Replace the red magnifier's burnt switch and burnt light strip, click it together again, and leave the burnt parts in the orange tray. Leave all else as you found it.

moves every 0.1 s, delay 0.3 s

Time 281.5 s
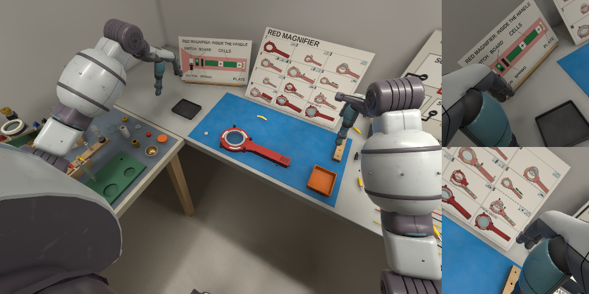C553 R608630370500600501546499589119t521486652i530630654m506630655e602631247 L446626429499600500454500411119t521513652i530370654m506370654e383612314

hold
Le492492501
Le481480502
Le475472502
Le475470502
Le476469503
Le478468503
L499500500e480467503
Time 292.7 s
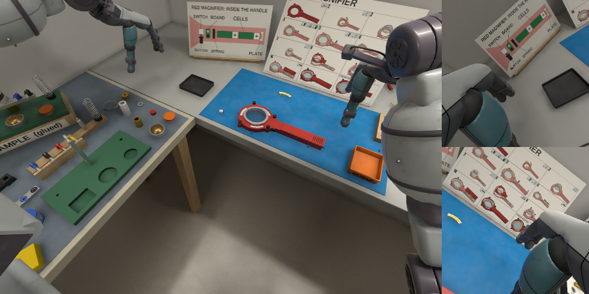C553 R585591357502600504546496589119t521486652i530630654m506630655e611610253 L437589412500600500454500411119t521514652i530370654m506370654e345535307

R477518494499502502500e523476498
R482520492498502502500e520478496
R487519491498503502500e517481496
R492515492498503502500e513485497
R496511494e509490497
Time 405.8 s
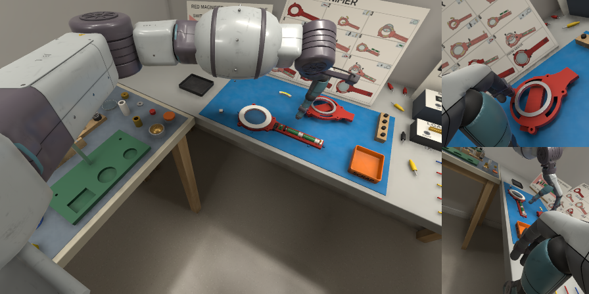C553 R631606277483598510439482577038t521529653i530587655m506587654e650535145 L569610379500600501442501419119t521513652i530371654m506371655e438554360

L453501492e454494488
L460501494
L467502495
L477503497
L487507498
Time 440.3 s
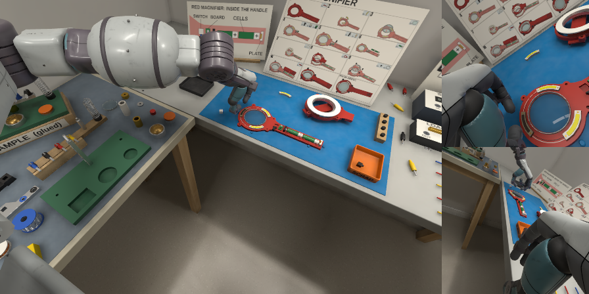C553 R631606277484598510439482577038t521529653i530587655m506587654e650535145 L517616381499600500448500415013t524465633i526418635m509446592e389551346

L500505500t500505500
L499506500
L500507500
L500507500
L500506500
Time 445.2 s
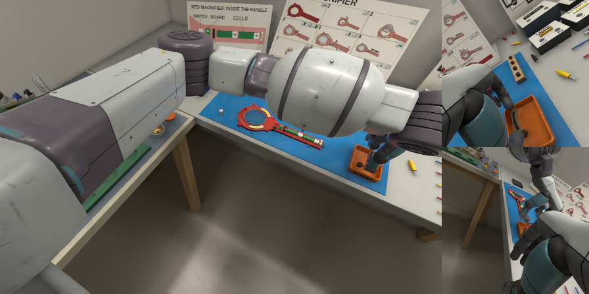C553 R631606277484598510439482577038t521529653i530587655m506587654e650535145 L600612327500600500450500413025t524473634i525412636m509444578e482560353

L505501498
L507502497
L507503496
L506505497
L504506498
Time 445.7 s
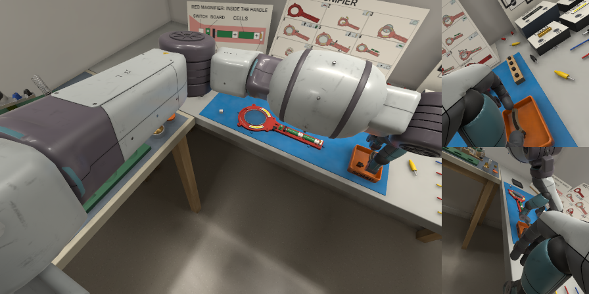C553 R631606277484598510439482577038t521529653i530587655m506587654e650535145 L601613327500600500450500413025t524473634i525412636m509444578e483560353

L501508499
L500509500
L500508500
L500505500
hold
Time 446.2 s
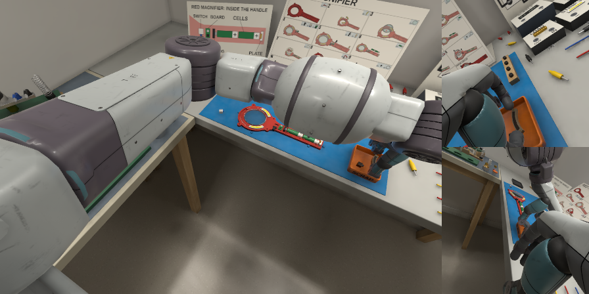C553 R631606277484598510439482577038t521529653i530587655m506587654e650535145 L604616326500600500450500413025t524473634i525412636m509444578e486562351

hold
Lt502492497
hold
Lt501494498i501506498
Lt499498499i500502499
Lt499501500i500500499
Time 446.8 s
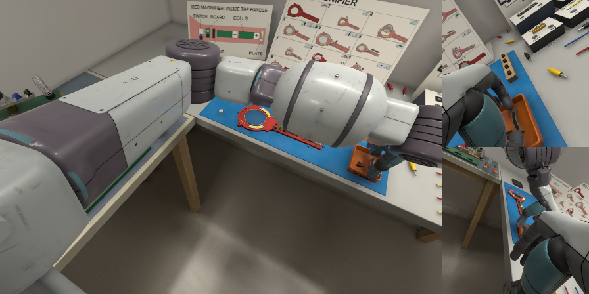C553 R631606277484598510439482577038t521529653i530587655m506587654e650535145 L604618326500600500450500413025t524473634i525412636m509444578e485563351

Li500499500
Lt500502500i500499500
Lt500503500i500497500m500501502
Li500497500m500501507
hold
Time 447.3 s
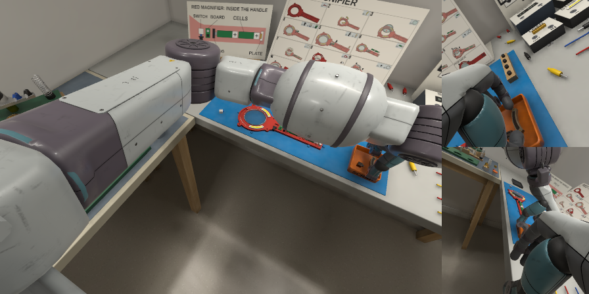C553 R631606277484598510439482577038t521529653i530587655m506587654e650535145 L604618326500600500450500413025t524473633i525411635m509444578e485563351

L500499500m500500507
L500493500m500500507
L499487502m500500507e499490503
L494485512500502500500e491487506
L487487525500503500500e477488510
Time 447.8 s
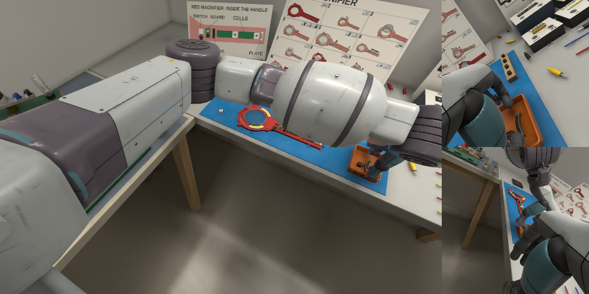C553 R631606277484598510439482577038t521529653i530587655m506587654e650535145 L604618326500600500450500413029t524476633i525408635m509445586e485563351

L480492539500505500500e465491512
L476497549500507500500e456493513
L473500554499507500500e451494512
L471499557499507500500e451495509
L471499558500508499500e451494507
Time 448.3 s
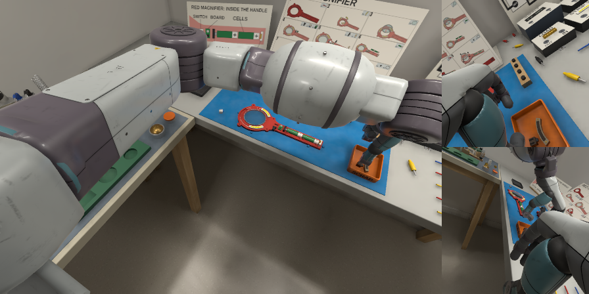C553 R631606277483598510439482577038t521529653i530587655m506587654e650535145 L597611339500600501445500416029t524476633i525408635m509445592e471557357

L471500558500508499500e453493505
L470500558500508500500e459495502
L471499558500507500500e463495501
L472501557500507500500e468495500
L472501555500507499500e472496499
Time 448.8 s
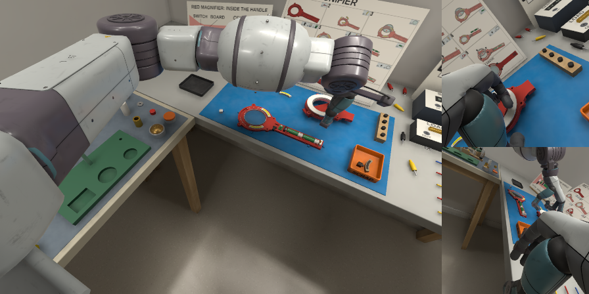C553 R631606277483598510439482577038t521529653i530587655m506587654e650535145 L582611369500600500433500425029t524476633i525408635m509445592e447554360

L475500550500506499500e478496499
L478504543500506500500
L483507534500505500500
L487510526500503499500
L492513515
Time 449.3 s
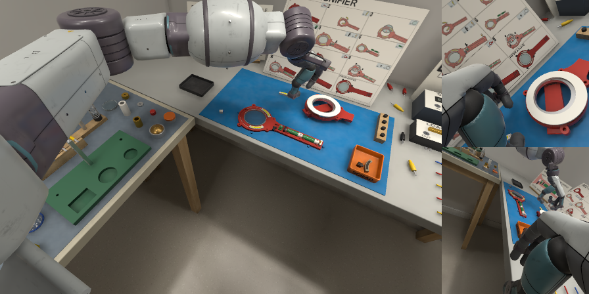C553 R631606277484598510439482577038t521529653i530587655m506587654e650535145 L568611396500600500425500434029t524476633i525408635m509445592e435552360

L497512507
L499507502
L500503499
hold
hold
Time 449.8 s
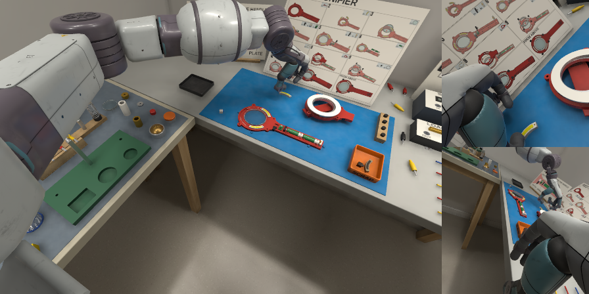C553 R631606277484598510439482577038t521529653i530587655m506587654e650535145 L562617408500600500421500438029t524476633i525408635m509445592e432554359

L501501496500501500500t500498500i500502500
L502501492500502500500t500495500i500506500
L502502490t500492500i501509500
L502503490t500490500i501505500
L501505491t500497500i501505500e500499500
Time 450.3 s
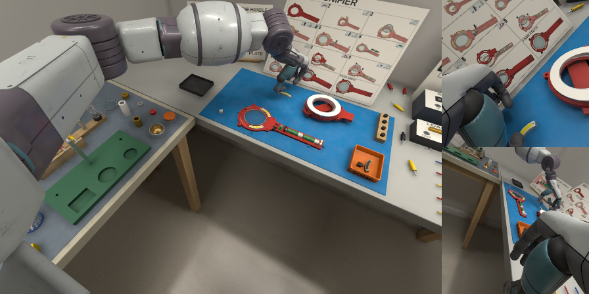C553 R631606277484598510439482577038t521529653i530587655m506587654e650535145 L562617407500600500421500438029t524476633i525408635m509445592e432555359

L501506494i500503500
L501507497t500501500
L500509499t500498500
L500507500t500499500
L500505500t500498499i500503499m500501499
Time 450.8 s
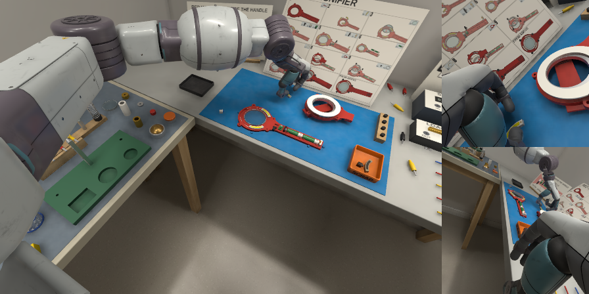C553 R631606277484598510439482577038t521529653i530587655m506587654e650535145 L563620402500600500420500439016t524468634i526418635m509445592e431556359

L500503500t500499500i500501500m500500501
Lt500499499
L500501500t500498500i500499500m500500501
hold
Lt500499500
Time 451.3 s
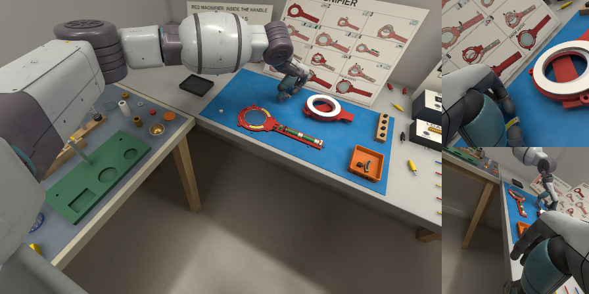C553 R631606277484598510439482577038t521529653i530587655m506587654e650535145 L563623402500600500420500439013t524466633i526420635m509446592e431557358

hold
Lt500499500i500501500
Lt500496500i501505500
hold
Li501505500
Lt500498500i500505500
hold
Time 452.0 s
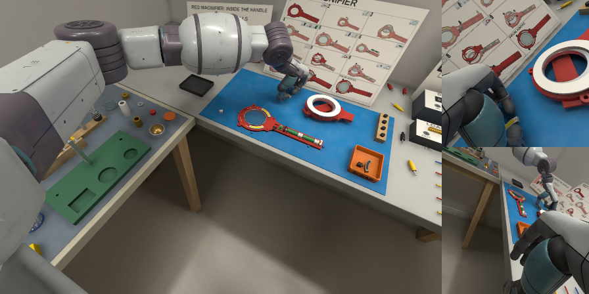C553 R631606277484598510439482577038t521529653i530587655m506587654e650535145 L563623402500600500420500439010t524464633i526420635m509446593e432557358

Lt500498500i500505500
Lt500497500i501505500
Lt500496500
Lt500496500i501505500
Lt500496500i500504500
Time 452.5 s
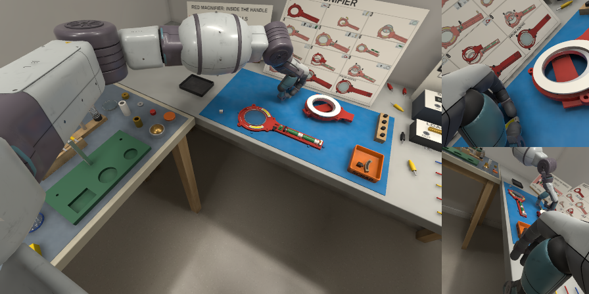C553 R631606277484598510439482577038t521529653i530587655m506587654e650535145 L563623402500600500420500439002t524459633i527429635m509446593e432557358

Lt500496500
Lt500499499i500501499m500500499
Lt501497497i501503497m500500497
Lt501495496i501505496m500501496
Lt501495497m500500496
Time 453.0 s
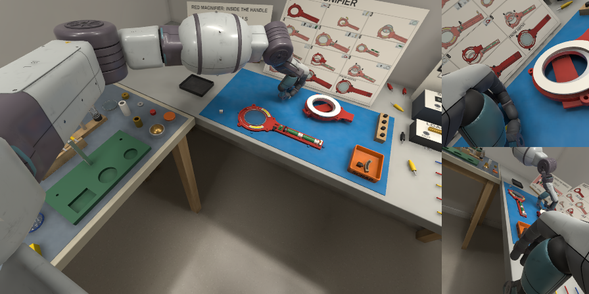C553 R631606277484598510439482577038t521529653i530587655m506587654e650535145 L563623402500600500420500439000t524456634i527433636m509446593e432557359

Lt501494498i501506498m500500496
Lm500500496
L500499500m500500496
L500498500i501505497m500500496
L500496500
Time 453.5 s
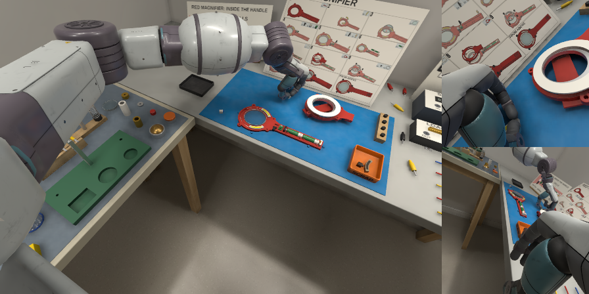C553 R631606277484598510439482577038t521529653i530587655m506587654e650535145 L563623402500600500420500439000t524456633i528433636m509446587e432557358

L500494500m500500496
L500492500
L499487499500499501500
L497483499500496500500m500499498
L492481496500489500500e493490501
